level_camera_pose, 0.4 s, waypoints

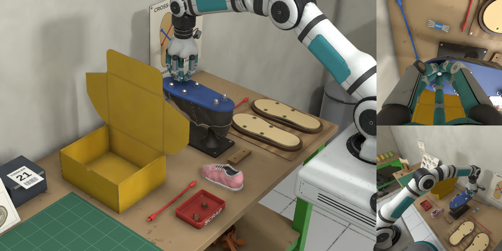R 7 899 1671, 0 100 0, 10 0 -100, 11, tips 0 -14 146, 12 -4 147, 8 10 146, -7 11 147, -13 -4 146. Base. Camera 1906, 2 55 84, 100 -3 0
R502725668500600500510500400011t500500500i500500500m500500500r500500500l500500500 B500500500

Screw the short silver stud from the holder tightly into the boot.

R502725668500600500432500427000t500512494i482507489m488485490r510484488l517503490
